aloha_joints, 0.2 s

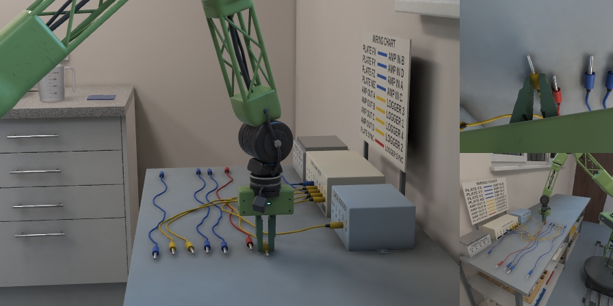R joints 14 46 118 0 17 110, 739 -169 -1, 0 0 -100, -83 55 0, 12. Torso joints 658. Base. Camera -197 -1272 538, 59 77 -22, 79 -61 -1
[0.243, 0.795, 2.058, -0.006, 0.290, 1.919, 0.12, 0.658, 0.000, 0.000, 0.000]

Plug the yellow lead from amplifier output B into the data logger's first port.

[0.243, 0.769, 2.057, -0.006, 0.316, 1.884, 0.00, 0.658, 0.000, 0.000, 0.000]
